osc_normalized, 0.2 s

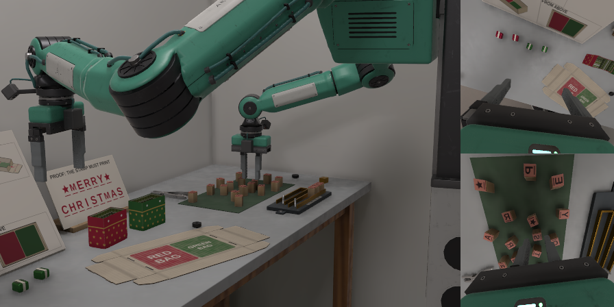R 487 -497 56, 0 0 -100, -100 1 0, 31. L 593 303 234, 0 0 -100, 0 -100 0, 110. Base. Camera -117 1284 486, 35 -92 -19, -94 -35 -1

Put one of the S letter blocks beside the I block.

[-0.001, 0.002, -0.009, 0.003, 0.005, 0.002, 0.44, 0.000, 0.000, 0.000, 0.000, 0.000, 0.000, -1.00, 0.000, 0.000, 0.000]
